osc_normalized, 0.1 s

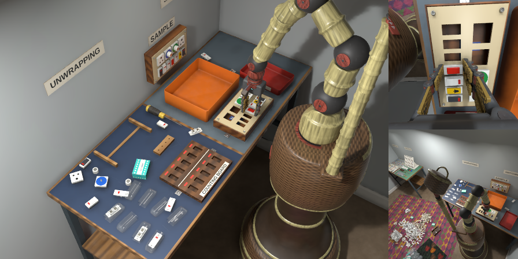R 323 -166 65, 0 0 -100, 94 -34 0, 47. Base. Camera 248 1228 1474, 16 -64 -75, -97 -24 0

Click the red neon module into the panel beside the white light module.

[0.000, 0.000, 0.000, 0.000, 0.000, 0.000, 0.07, 0.000, 0.000, 0.000]
